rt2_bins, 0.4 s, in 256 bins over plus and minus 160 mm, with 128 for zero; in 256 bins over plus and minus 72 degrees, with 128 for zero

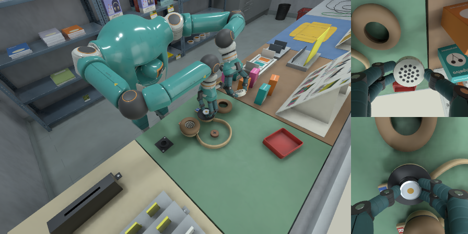R 462 55 40, 1 -1 -100, 98 -20 1, 27, tips 0 -22 145, 12 22 146, -12 22 146. L 525 206 98, 51 -4 -86, 25 96 10, 43, tips 0 31 145, 12 -30 146, -12 -29 146. Base. Camera 775 -363 578, -54 41 -74, 68 73 -10

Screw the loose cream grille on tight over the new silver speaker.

0 128 128 128 128 128 128 183 128 111 133 128 143 132 128 143 132 128 128 128 128 128 128 199 128 128 128 128 128 128 128 128 128 128 128 128
